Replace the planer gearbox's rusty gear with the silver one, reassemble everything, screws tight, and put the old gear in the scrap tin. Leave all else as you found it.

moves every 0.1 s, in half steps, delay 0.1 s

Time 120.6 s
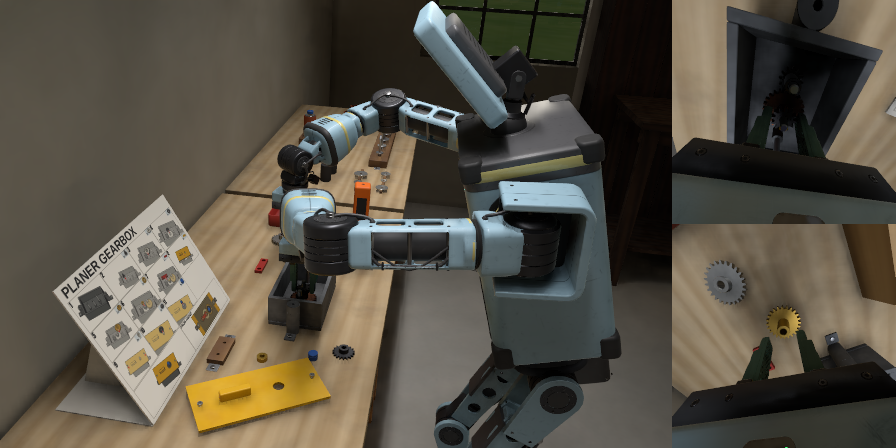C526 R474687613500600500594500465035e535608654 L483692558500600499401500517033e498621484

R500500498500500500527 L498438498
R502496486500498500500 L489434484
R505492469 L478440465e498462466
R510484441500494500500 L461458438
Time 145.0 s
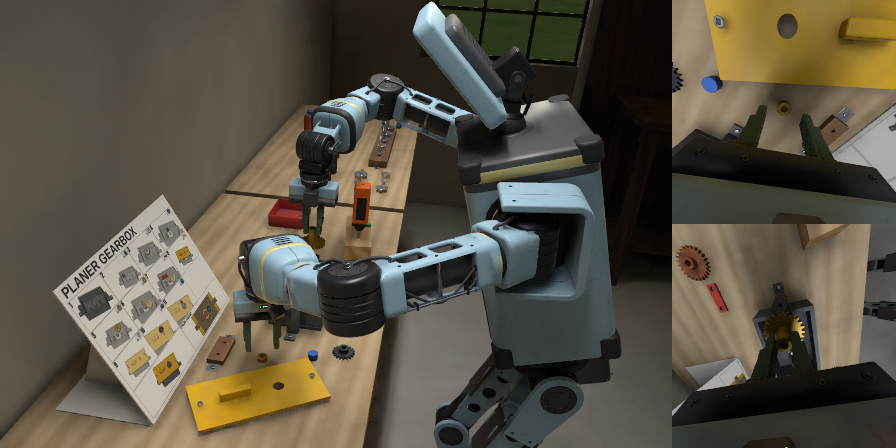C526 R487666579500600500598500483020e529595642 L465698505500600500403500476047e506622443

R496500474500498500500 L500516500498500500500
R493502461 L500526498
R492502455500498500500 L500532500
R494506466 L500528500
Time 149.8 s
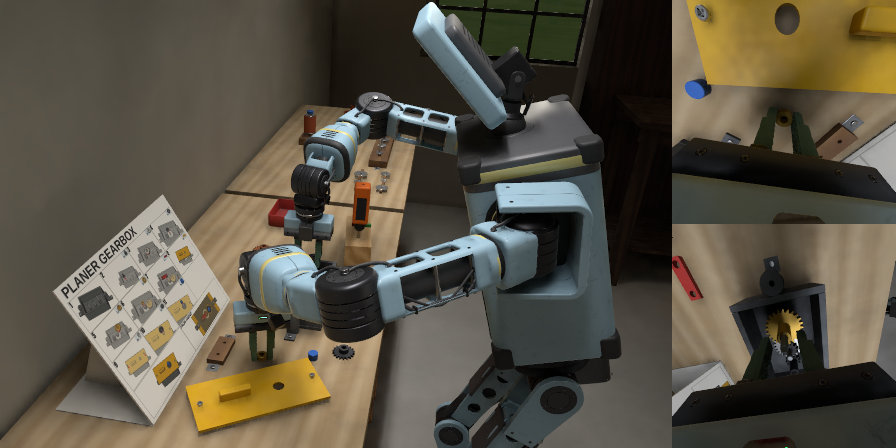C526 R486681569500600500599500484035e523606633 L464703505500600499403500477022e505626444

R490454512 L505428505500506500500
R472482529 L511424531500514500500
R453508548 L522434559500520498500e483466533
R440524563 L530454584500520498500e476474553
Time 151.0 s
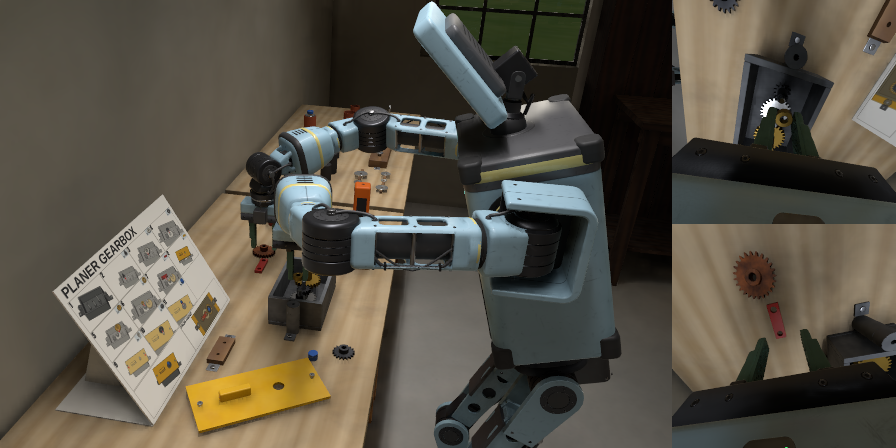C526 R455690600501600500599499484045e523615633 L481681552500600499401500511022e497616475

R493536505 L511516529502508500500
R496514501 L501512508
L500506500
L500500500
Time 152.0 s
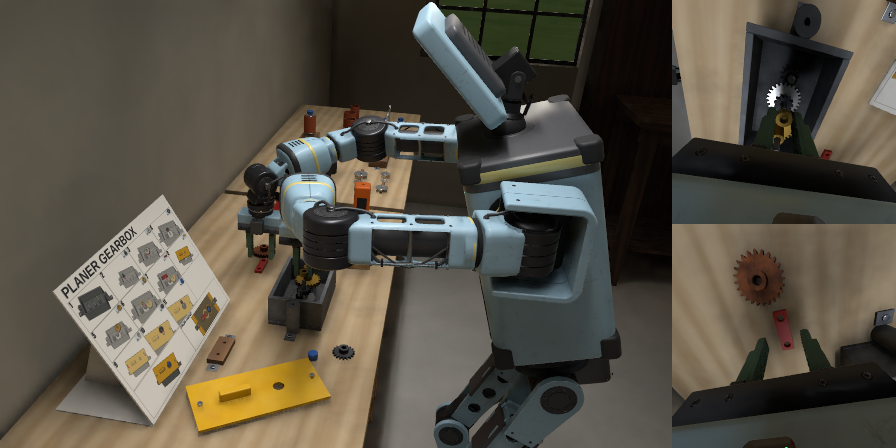C526 R454699602500600500599500484034e522623630 L483684558500600500401500516022e497619483

R500528500 L500510502
R500516500 L500512500
R502506500500502500467 L500516500
L500518500
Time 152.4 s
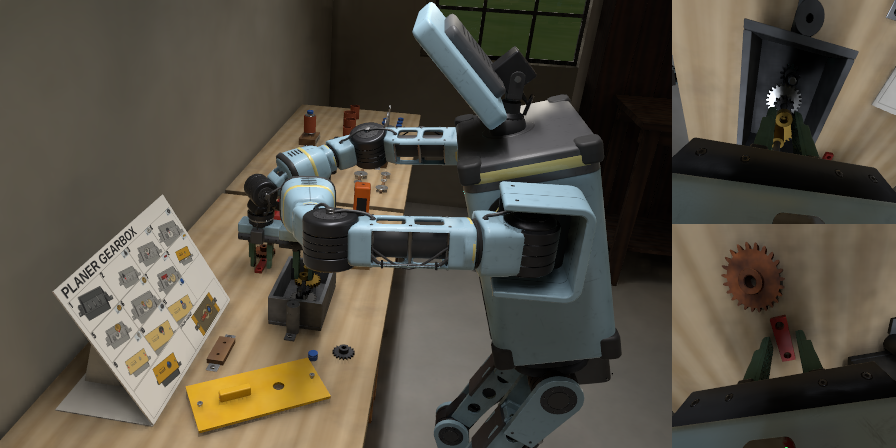C526 R454704602500600500599500484033e522625629 L483686558500600500401500516022e497620483

L500520500
L500522502500502502500
L500520502
L500518502500500500500
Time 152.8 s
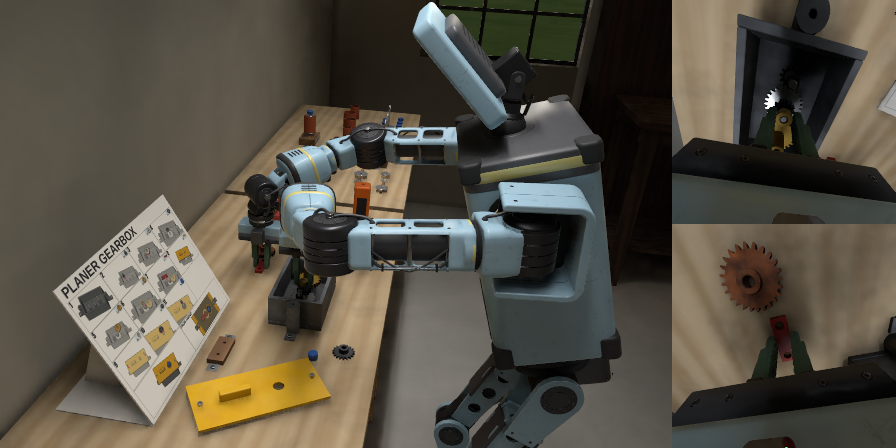C526 R454704601500600500599500483019e522625629 L483690558500600500401500517022e497622483

L500516500
L500510502
hold
hold
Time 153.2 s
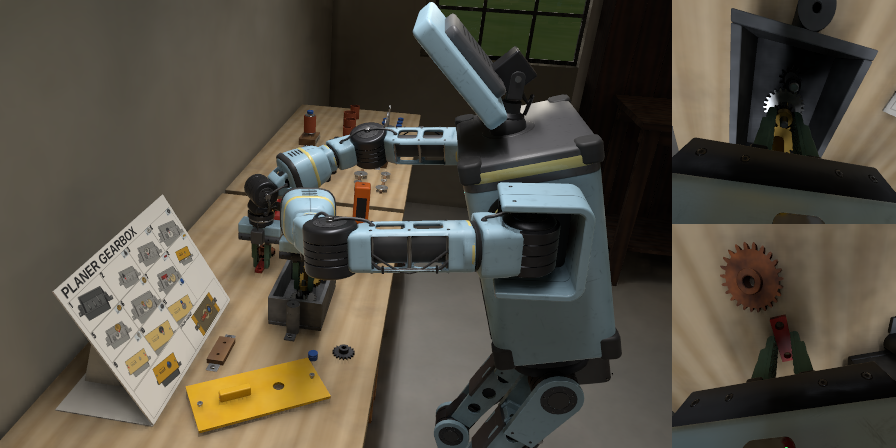C526 R454704602500600500599500483019e522625629 L483693558500600500401500517022e498623484

R498500500
hold
L500500500
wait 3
L500500500500500500514
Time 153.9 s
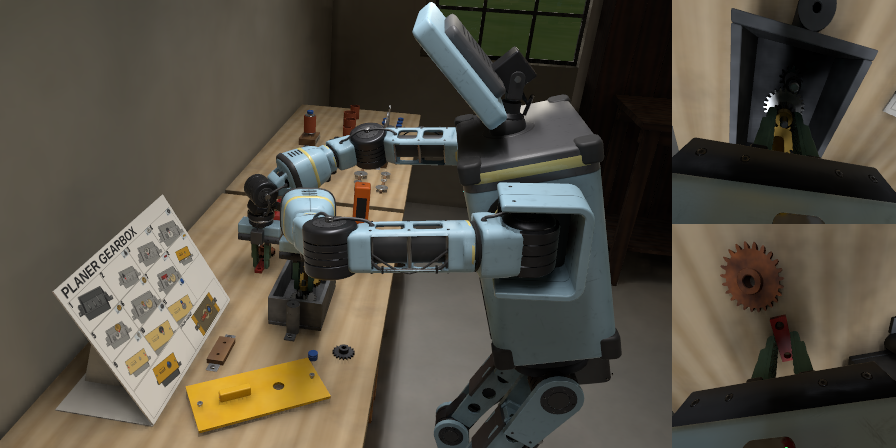C526 R454704602500600500599500483019e522625629 L483693558500600500401500517022e497624483

hold
hold
hold
hold
R500488500 L500490500
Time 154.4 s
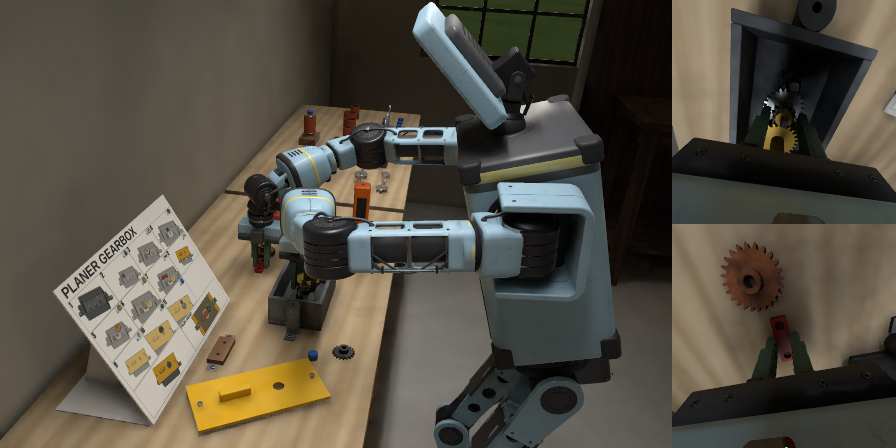C526 R454704602500600500599500483019e522625629 L483693558500600500401500517036e498623483

R500474500 L500476502
R502452500 L498458500500502500500
R504436497 L499448494500506500526
R513424480 L494456475500512500500
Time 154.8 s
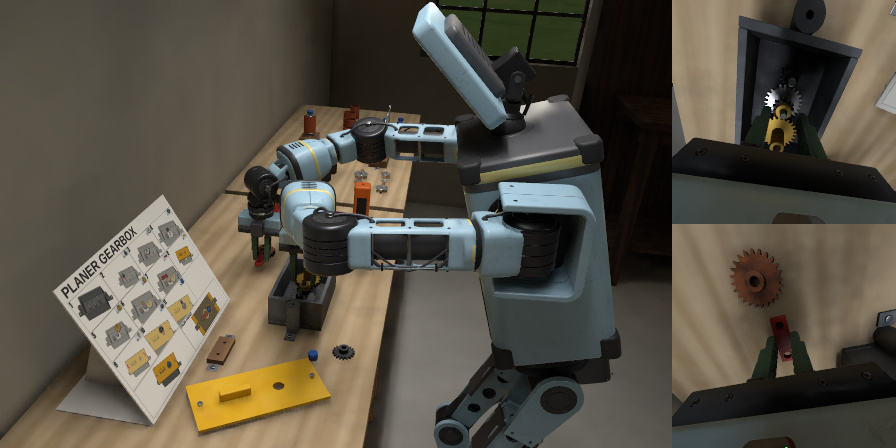C526 R454695601500600500599500483019e522619631 L483685558500600500402500519043e497620482

R526424459 L485480450500520500500
R538438439 L477498425500526500500e501492433
R547456427 L470504408500532500500e505492420
R551470420 L467506402500534498500e510498415
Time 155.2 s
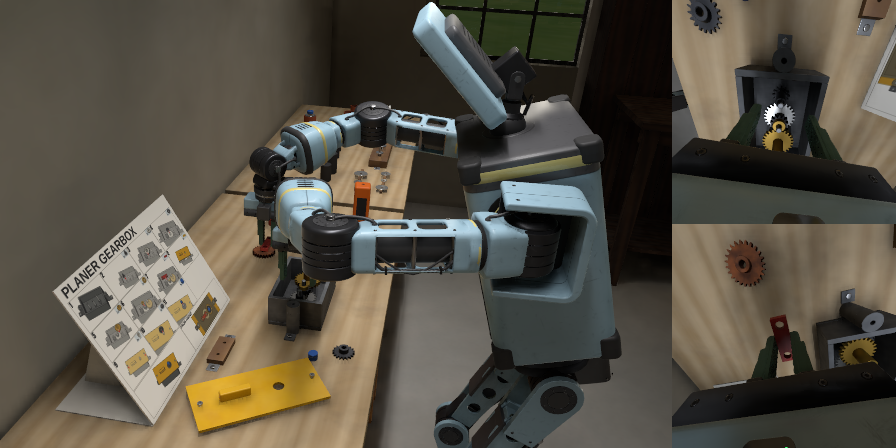C526 R460682592500600500599500483019e523612634 L479683546499600500406499534062e497618473

R553474418 L469508400500532498500e516500416
R553476418 L469508400498532500500
R553476416 L469508400498534500500
R555484416 L469510400500534498500
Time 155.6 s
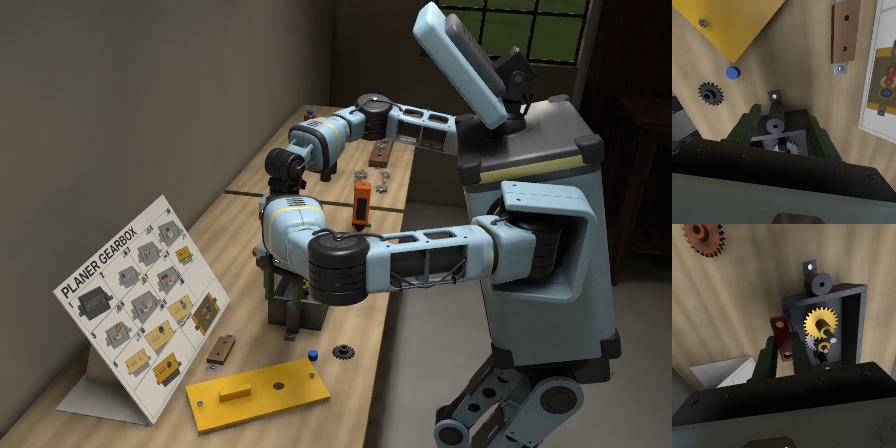C526 R472676574500600500599500483019e522606631 L473684524499600500417500556062e501617455

R553490418 L467508402500532500500
R542512434 L467508402500532500500e530496436
R529536453e491510471 L469508400498534500500e531494442
R516542475 L469506400498534500500e531498446
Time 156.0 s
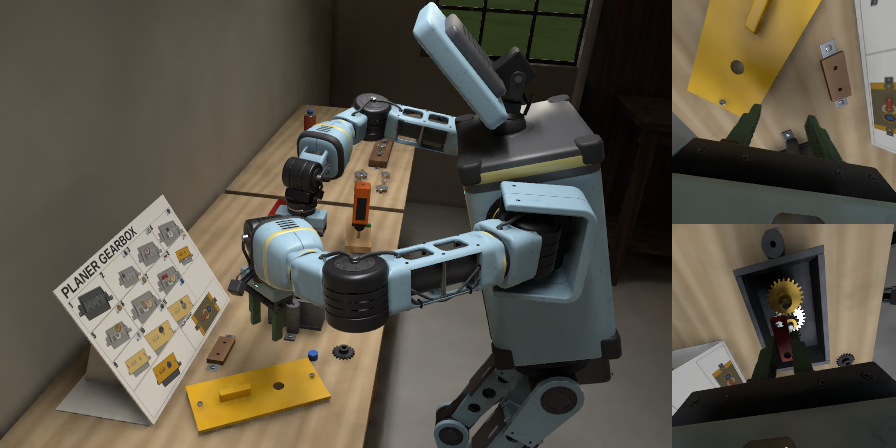C526 R483678557500600500599500483019e520605622 L465686499500600500437500577062e509618436

R506530489 L467506402500532500500e531500452
R502516500 L471508410500530500500
R500504500 L475506421500528500500
L482504444500520500500
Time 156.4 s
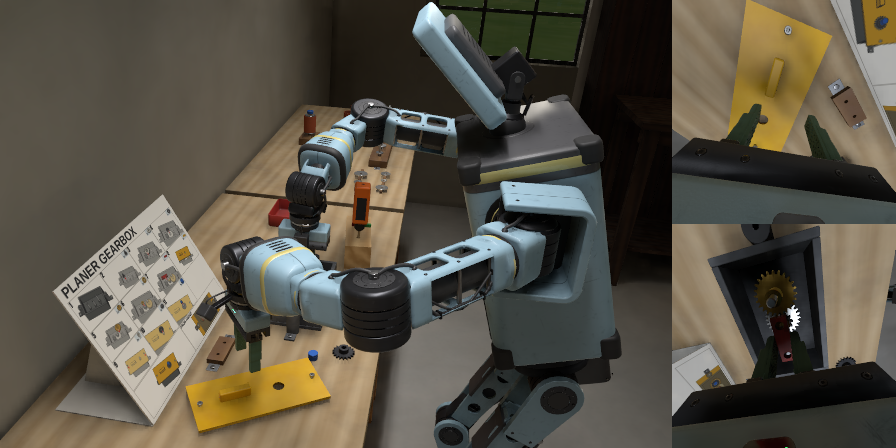C526 R483682556500600500599500483019e519607621 L459688481500600500454500589062e514618429

R500500500 L490502467498510500500
L496502487498504500500
L497500496
hold
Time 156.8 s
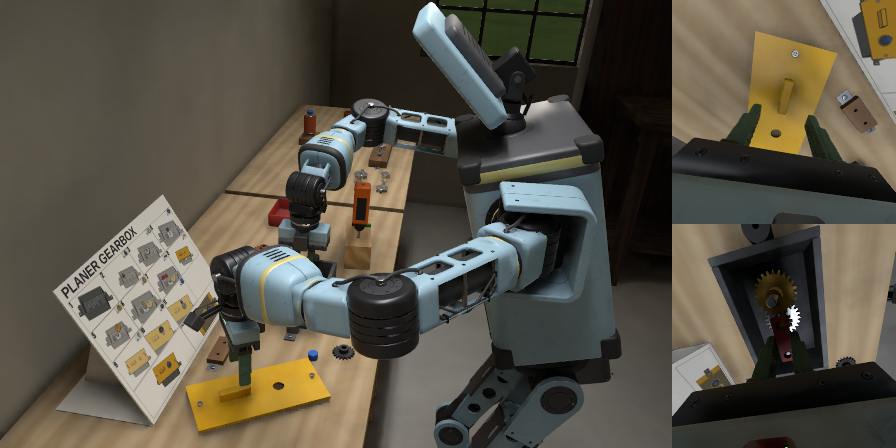C526 R483682556500600500599500483019e519607621 L457688474500600500460500592062e516618426

L500500500
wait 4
L502500500
hold
hold
R498500488 L505514503500500500468
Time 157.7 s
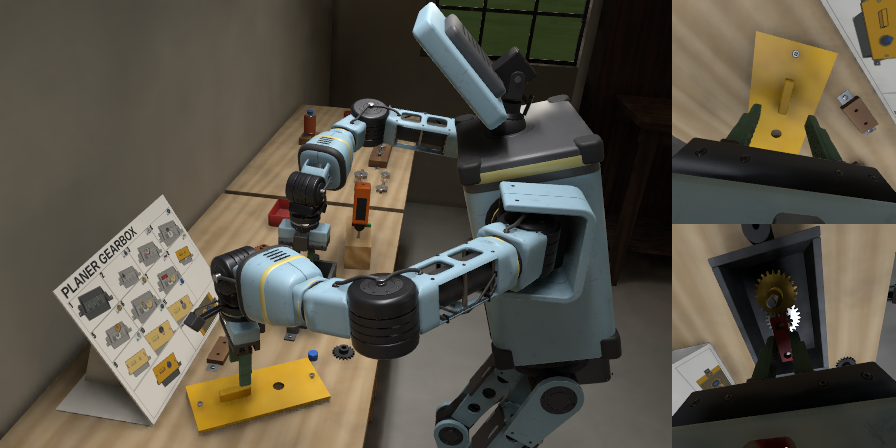C526 R483682556500600500599500483019e519607621 L458688474500600499460500592062e516618426

R496504478500502500500 L509530505
R497508480 L511550504
R498512488 L509560505502500500500
R497514496 L507552505e497514507
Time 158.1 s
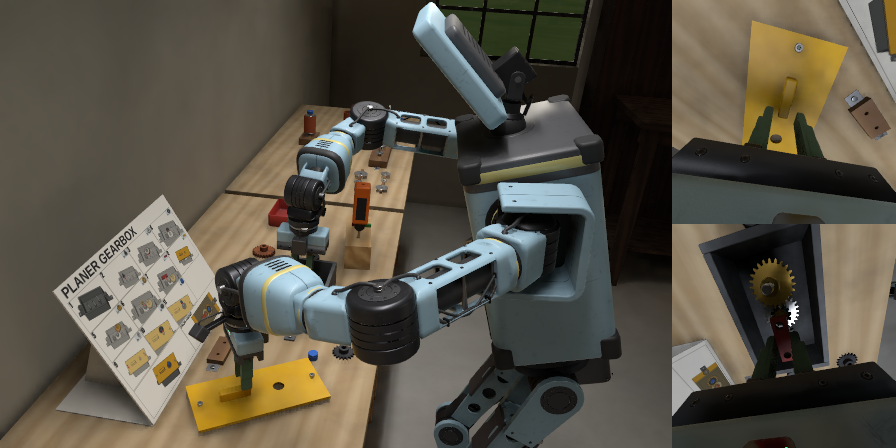C526 R483684552500600500598500482019e519608618 L460696475500600500460500592030e516621426

R500516500 L502532502
R500516500 L498512500
R502520500 L500506500500500500470
R500518500
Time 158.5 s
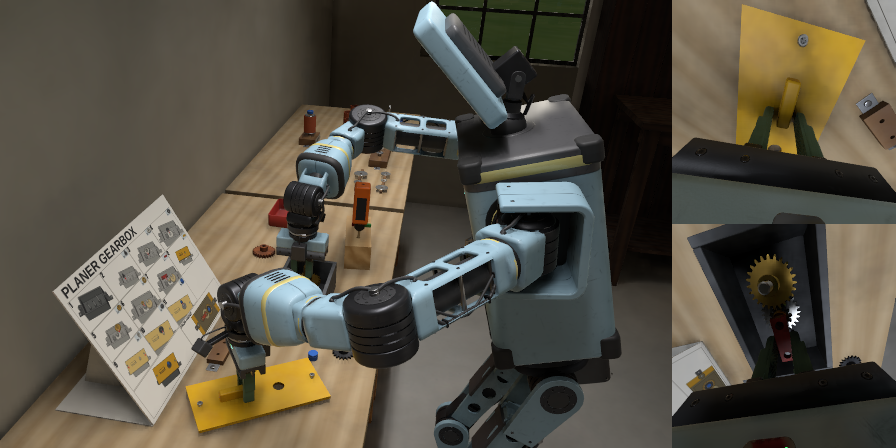C526 R483687552500600500598500482019e518610617 L460702476500600500460500592030e516623427

R500516500
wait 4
R500500500
hold
hold
hold
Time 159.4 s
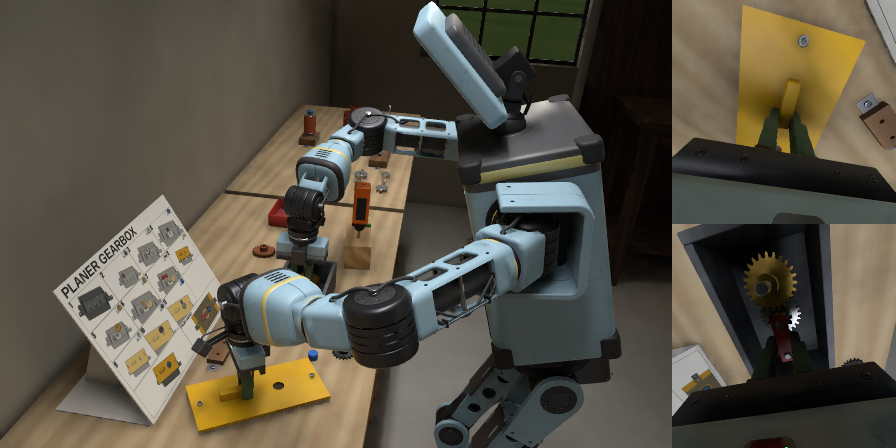C526 R483689552500600500598500482019e518612617 L460702476500600500460500592016e516623427

R500500500500500500514
hold
hold
hold
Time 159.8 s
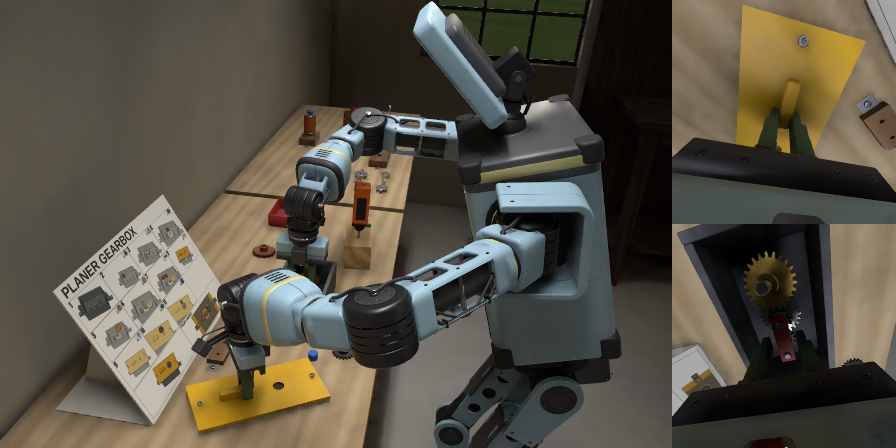C526 R483689552500600500598500482033e518612617 L460702476500600500460500592016e516623427

R500496500
R500484500
R500466502500496500500 L500494500
R500448502500488500500 L500480500
R503434504500478500500 L500458500500498500500
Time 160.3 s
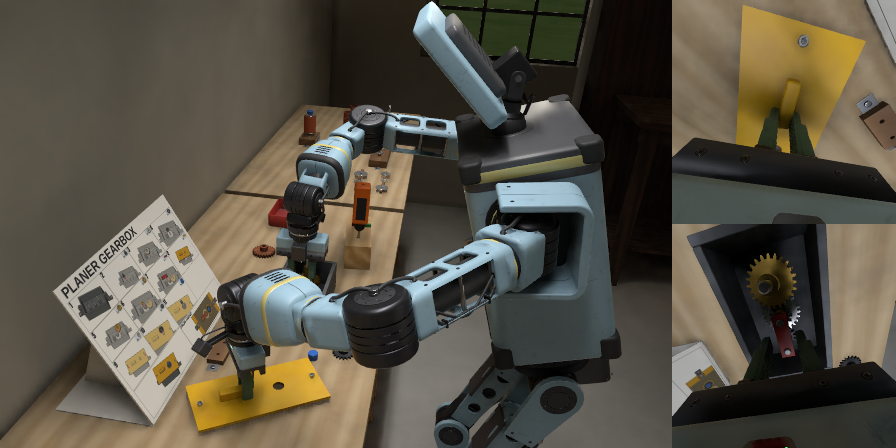C526 R483686552500600500599500483033e519610617 L460702476500600500460500592016e516623427

R508430511500470500500 L500434500500496500500
R511434518500466500500 L506420509500490498500
R514440524500464500500 L511416531500478498500
R517444530500464500540 L517424554500470500500e488468514
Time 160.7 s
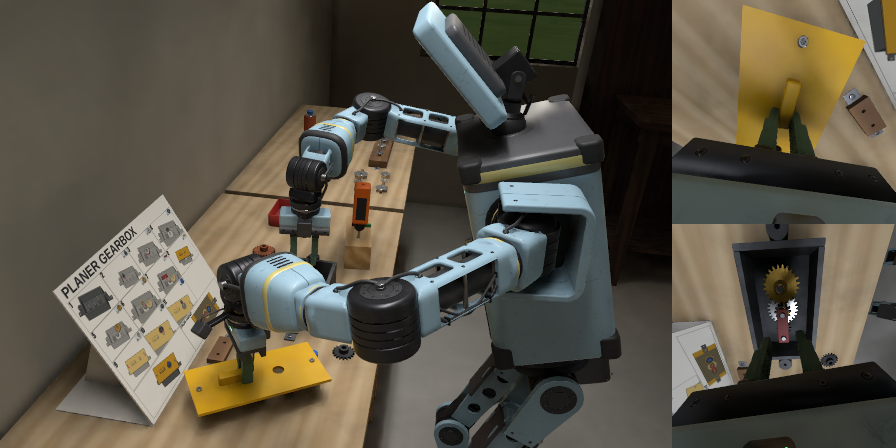C526 R484669555499600500600501508033e521601623 L461688477500600500455500589016e516618426

R520450535500464498540 L523444575500468500500e478474528
R521458539502464498540 L527460591500468500500e470482539
R523464541502464500527 L531472598502470498500e468488548
R525466542500464500500 L531474598502470500500e467488554
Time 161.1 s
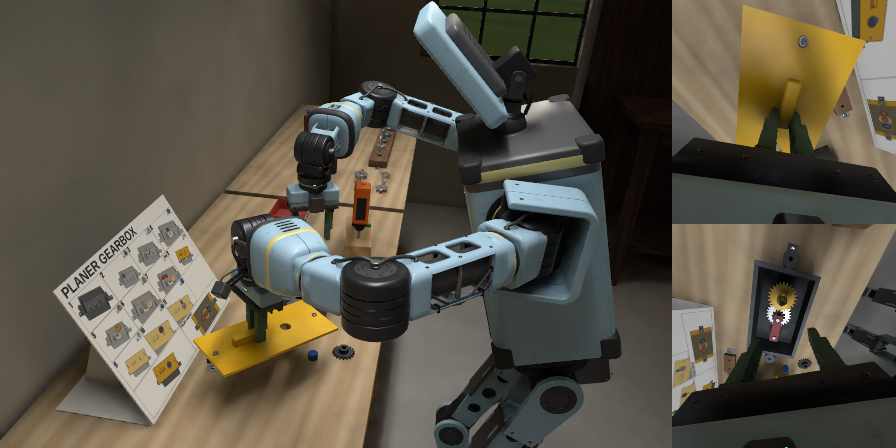C526 R488660562500600500595500531072e523597630 L465678491500600499436500577016e512614431

R526468546500464500500 L529474599500470500500e467488558
R529476552500464498500 L531478598500472500500e468490564
R530476556500464500500 L531474598502472500500e471488568
R532478559500464500500 L531474600502470500500e473486571
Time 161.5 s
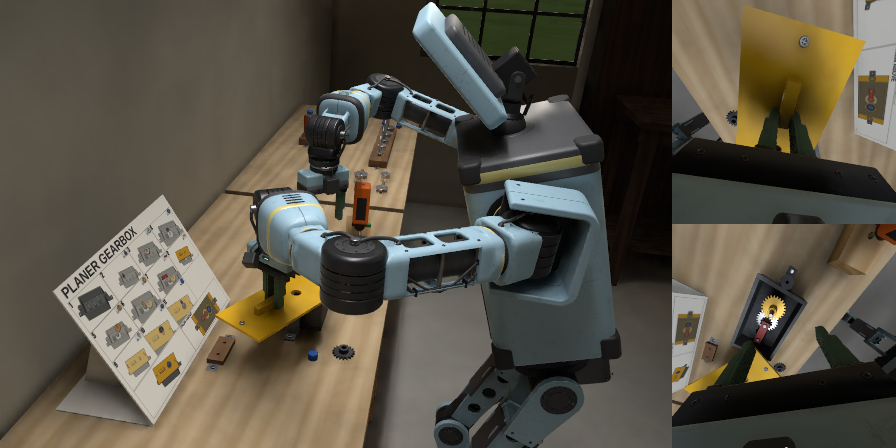C526 R494652573500600499581501559084e531594644 L472672516500600499419500558016e503611448

R537482563502464498500 L531478598502470500500e474488577
R537478565502464500500 L529474599502470500500e479486581
R538480567500464500500 L531476598500470500500e484486584
R538482567500466500500 L530482592500472500500e489490581
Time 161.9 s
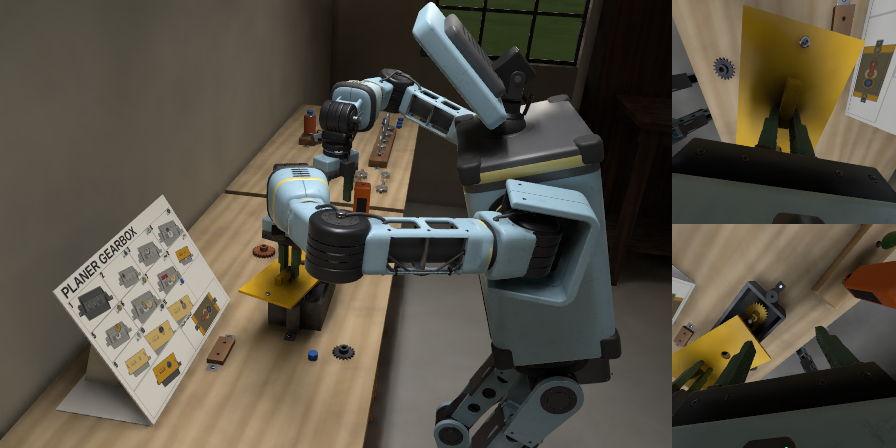C526 R501649585500600500564500577084e537594653 L477668535500600500409500540016e499609461

R537482565502466500500 L525496577502474500500e493498568
R535482565502464500500 L517518554502476500500e496510547
R535482563500464498500 L509548527502484500500e496524527
R537480563500464498500 L502556510502492500500e498530511
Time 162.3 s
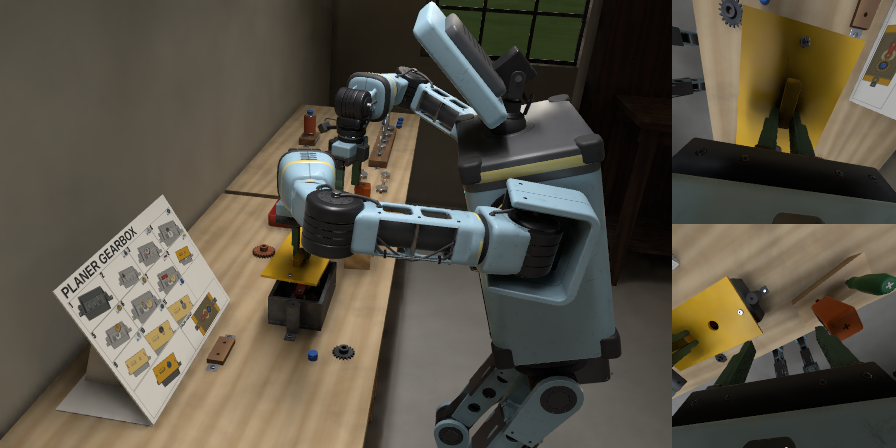C526 R510644602499600500538500592084e552595668 L483670552500600500402500519016e497610477

R537482563502464500500 L500542502e500524502
R532486557502468500500 L500524500e500512500
R523494543500474500500
R515506526500480498500
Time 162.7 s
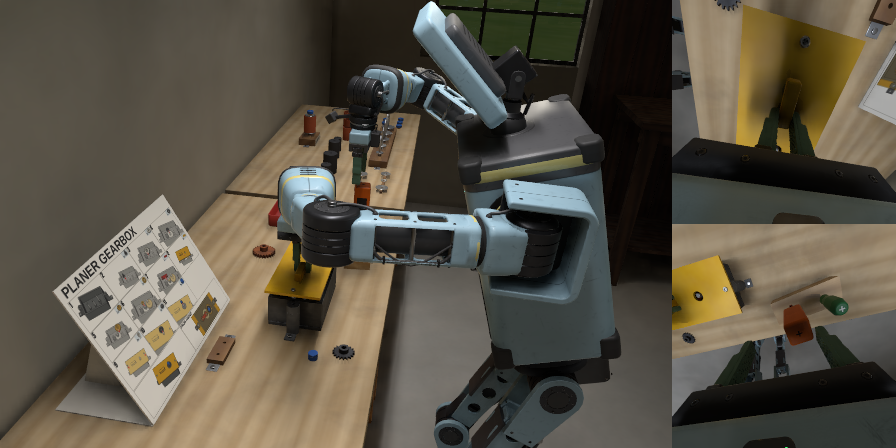C526 R516641613499600500516500599084e562597675 L483678553500600500401500517016e497613478

R506510513502486500500 L500496498
R503510504502492500500
R502506500
hold
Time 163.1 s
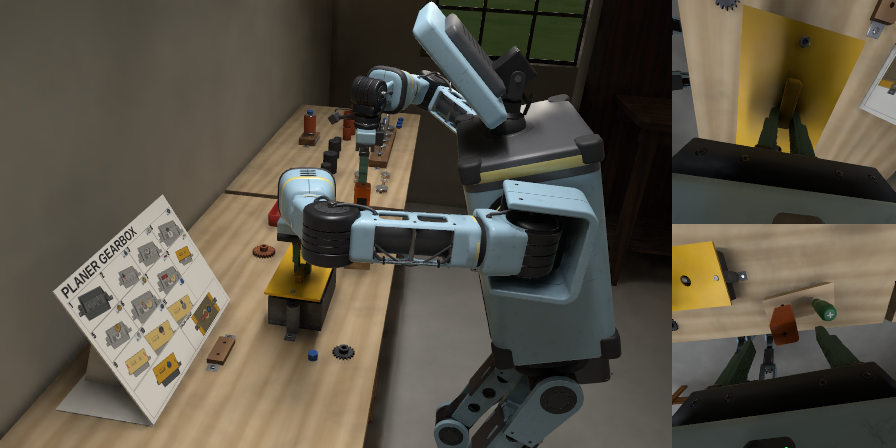C526 R518642617500600500504500600084e565599677 L483679553500600500402500517016e497614477

hold
hold
hold
R502514500498500500478 L500502500500498500500
R504532501498500502500 L498510502
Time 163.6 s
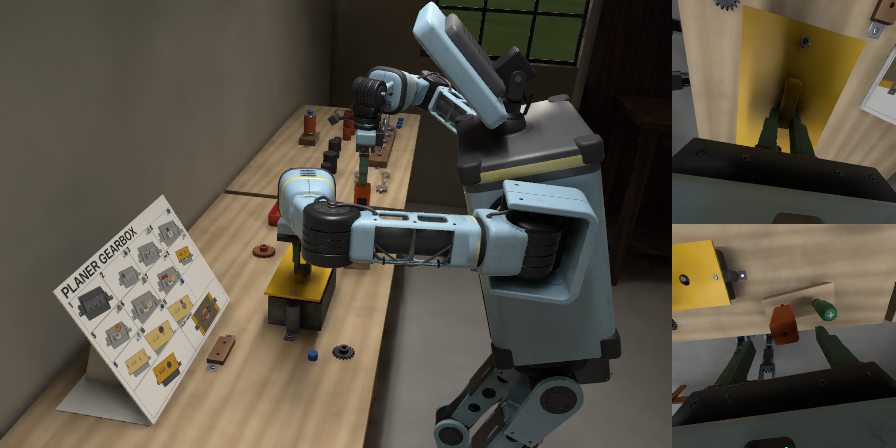C526 R518643617500600500504500600084e565599677 L483679553500600500401500517016e497614477

R502558502e507518507 L498512502502498500500
R500576500 L500508500
R500578500 L502506500
R500570500 L502508500
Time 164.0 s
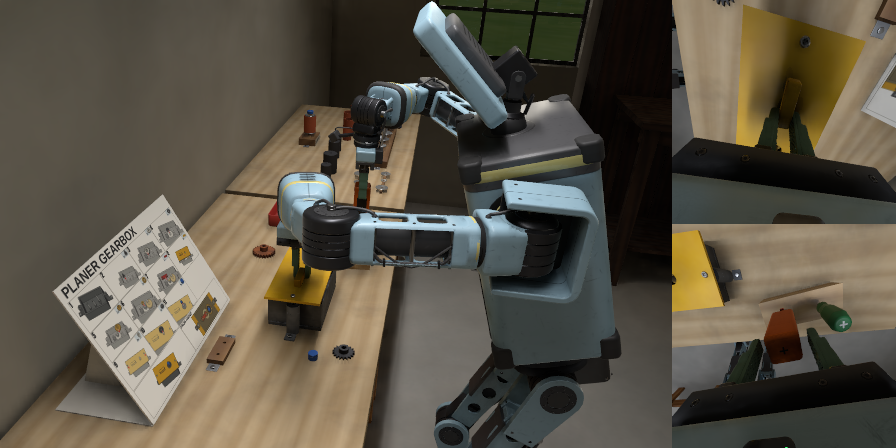C526 R518658617499600499504501600062e566605679 L482682553500600500401500516016e497616477

R500550500 L500508502
R502530500 L500510500
R502512500 L500508500
R500504500 L500506500
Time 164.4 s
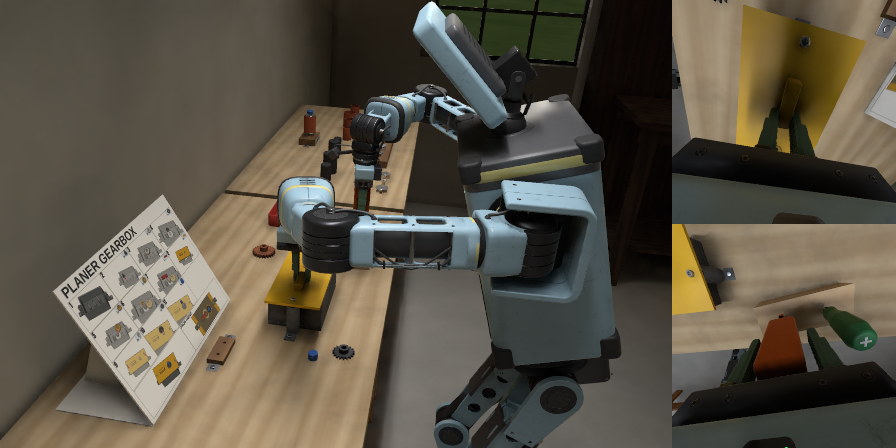C526 R519666617499600499504501600062e566608679 L482685553500600500401500516016e497617478

hold
hold
hold
R500498498500500500460
R500498498500500500460
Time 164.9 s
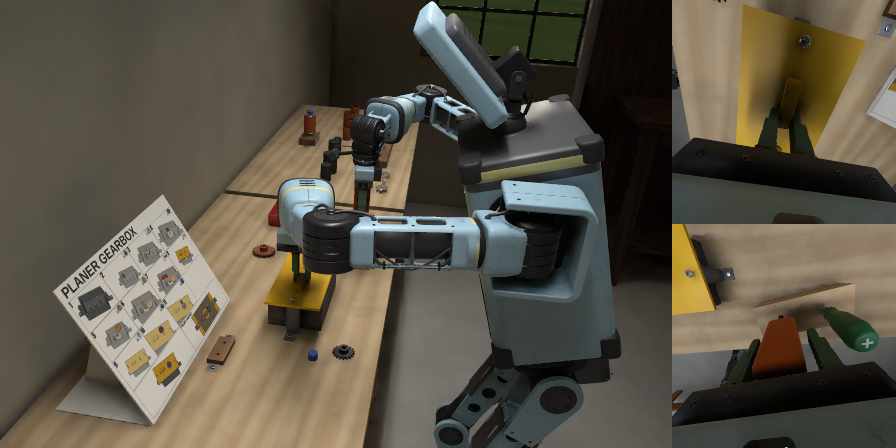C526 R519666617499600499504501600062e566608679 L482685553500600500401500516016e497617478

R500500500500500500460
R500500500500500500460
R500500500500500500490
R500500500500500500490
R500500500500500500490
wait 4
L500496500
hold
hold
hold
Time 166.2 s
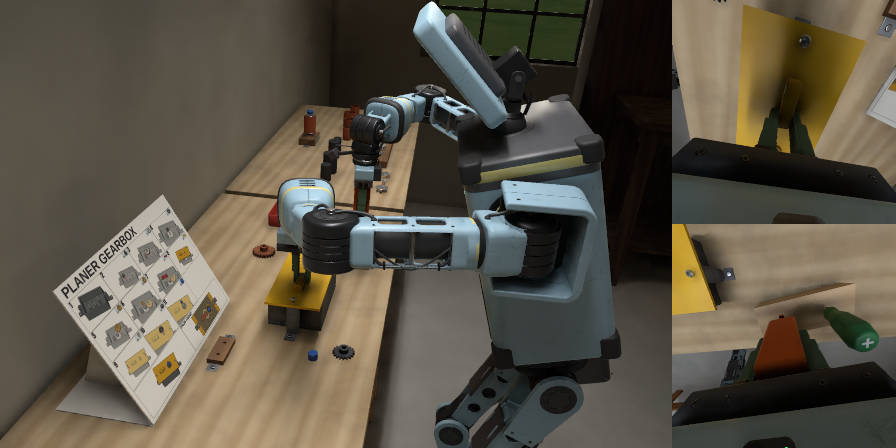C526 R518666617499600499504501600042e565608679 L482685553500600500401500516016e497617478

L500500500500500500514
hold
hold
hold
L500496500
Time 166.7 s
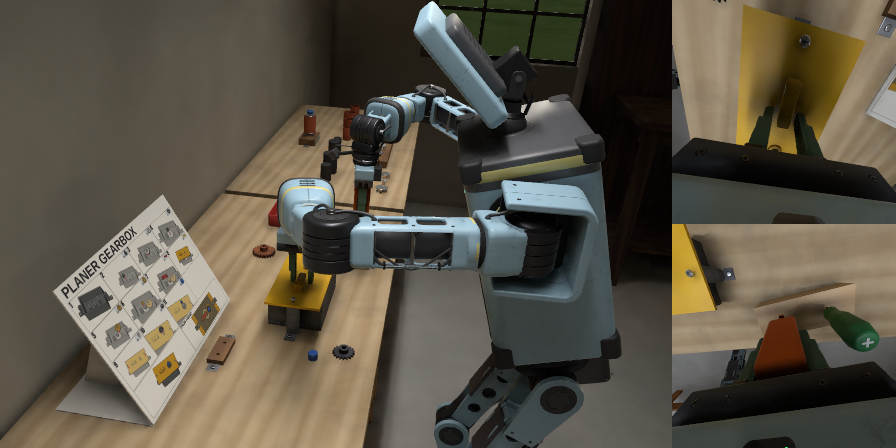C526 R518666617499600499504501600042e565608679 L482685553500600500401500516030e497617478

L500482500
L500466500500502502500
L502456500503510504500
L502454500507520507500
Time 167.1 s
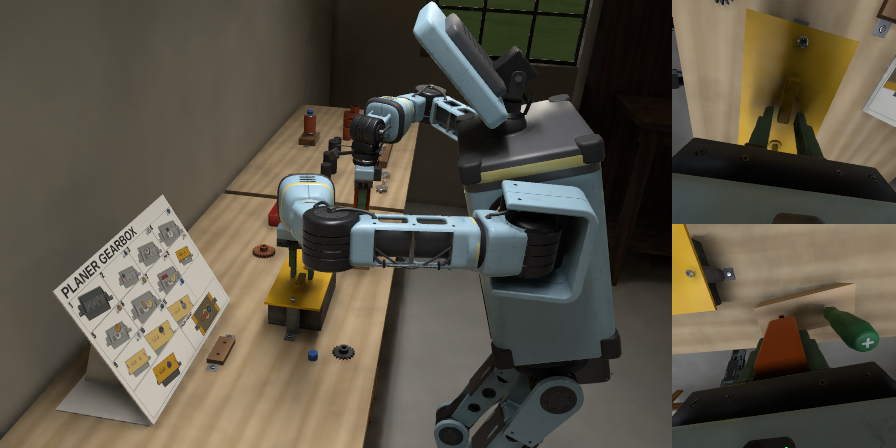C526 R518666617499600499504501600042e565608679 L482681553500600501401500517030e497616477

L502456500512528508500
L506460499514534510470
L510462498514534510500
R500494500 L514466498514534510500e504484465
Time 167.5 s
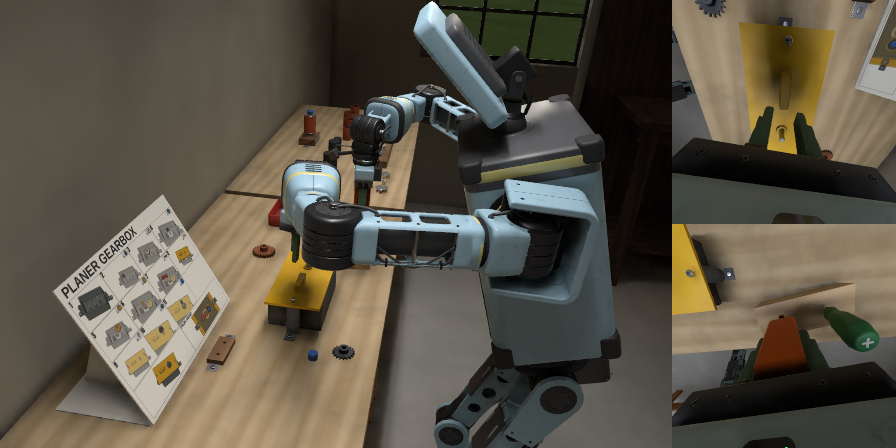C526 R518666617499600499504501600042e565608679 L483670553494599511408490538017e498611470

R500478500 L514468498514534510500
R502458500 L516470497514534510500
R502438500 L519472495514534510500
R502426500 L521474494513534508500
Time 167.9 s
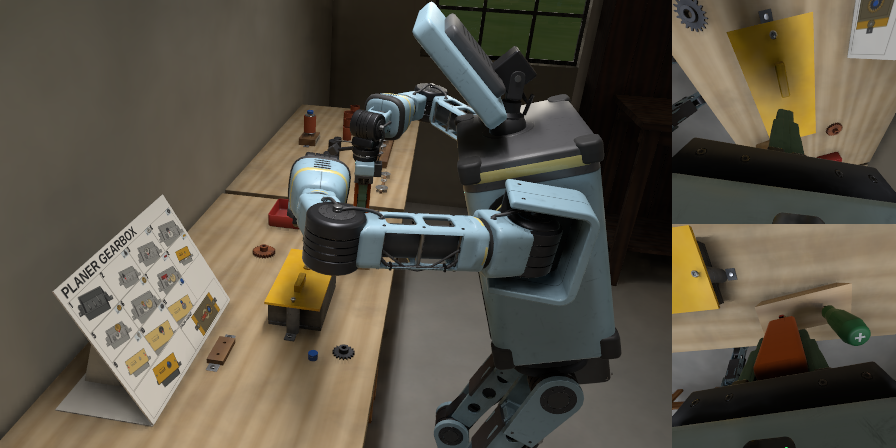C526 R519662617499600499504501600042e566607679 L486664553491597521420480556000e499609464

R500422498496500501500 L523474494514534510500
R495434485490502502500 L525474494514534510500
R487456460482504501500e488482492 L527474491514534510500
R479474433474504502500e478488488 L527476491513534508500
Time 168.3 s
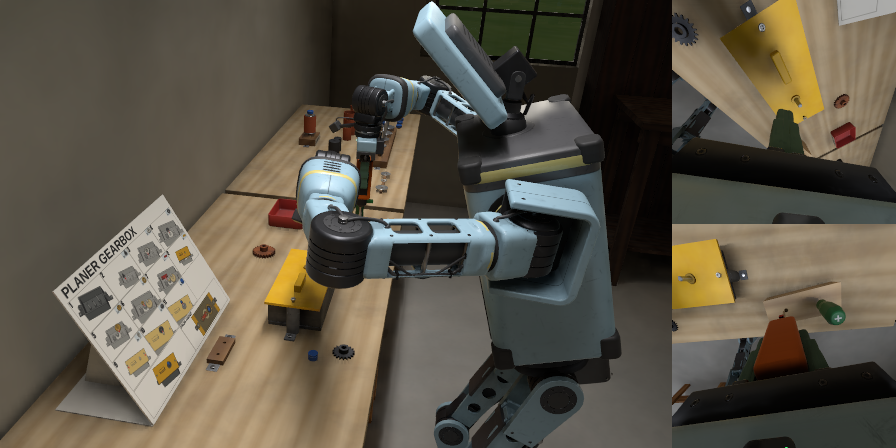C526 R518646616498600496505504600042e566602678 L491658551490594534439468572000e501610456

R471480412468504503500e467498483 L529476491513534508500
R467482398464506504500e460500478 L531476489514534510500
R466482392462506504500 L531474491516534510500
R466482392462506504500 L531474491514534510500
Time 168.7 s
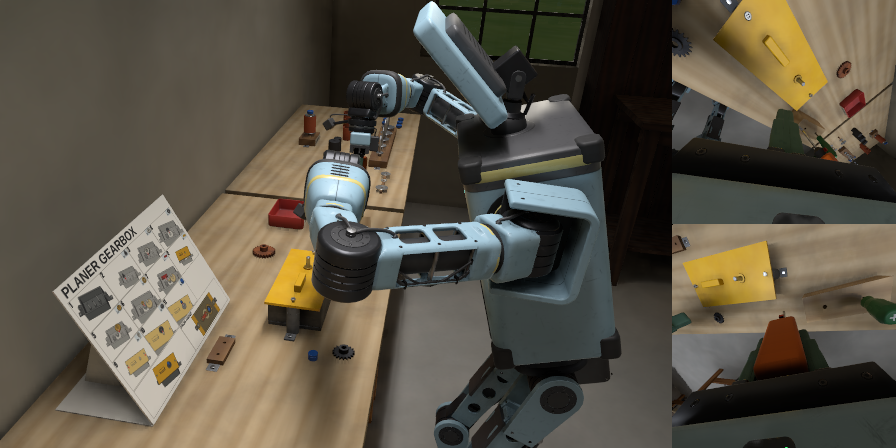C526 R512641595496595470509530595042e557601673 L498652549494588547465454582000e504611445

R466480392462506504500 L531474491514534510500
R466480396462506504500e459514472 L531474491514534510500e515502469
R470482406464506504500e463512474 L531474489513534508500e515502471
R477486425472504503500e470512479 L531474491513532508500e514504473
